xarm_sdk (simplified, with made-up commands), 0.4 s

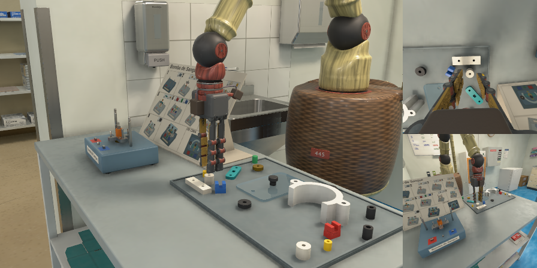R 608 -141 68, 0 -1 -100, -33 -94 0, 37. Camera 1337 393 401, -76 -58 -28, -61 79 0
arm.set_servo_cartesian([608.4, -140.8, 68.3, 179.7, -0.1, -19.4])
arm.set_gripper_position(238)

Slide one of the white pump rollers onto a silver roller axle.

arm.set_servo_cartesian([608.5, -141.0, 41.0, 180.1, -0.3, -19.4])
